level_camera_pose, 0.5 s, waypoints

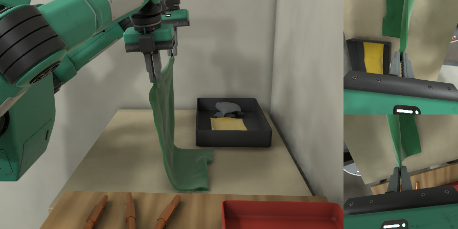R -42 192 987, 11 98 18, 98 -8 -16, 4. L 0 168 1243, 6 99 -10, -98 8 16, 5. Base. Camera 1290, 0 28 96, 100 1 0
R489548497511598518598492484004 L500542561506599490402508516005 B500500500

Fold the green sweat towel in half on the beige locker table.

R470568500505598519599498484000 L480562564500600491401502516007
